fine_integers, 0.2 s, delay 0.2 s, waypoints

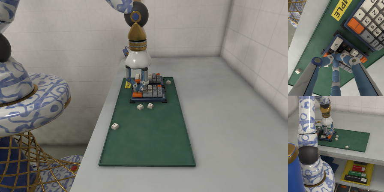R 514 60 54, 0 -1 -100, 99 11 0, 0, tips 0 -7 147, 6 4 146, -7 4 146. Base. Camera 554 -497 372, -4 84 -54, 100 3 -3
51367,6027,5362,20968,23375,-99,0,0,-665,14701,574,355,14645,-652,373,14618,0,0,0

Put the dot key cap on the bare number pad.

50212,3162,5946,22756,21597,-161,2861,0,-2250,14647,1878,1066,14674,-1861,1075,14651,26,6,-7
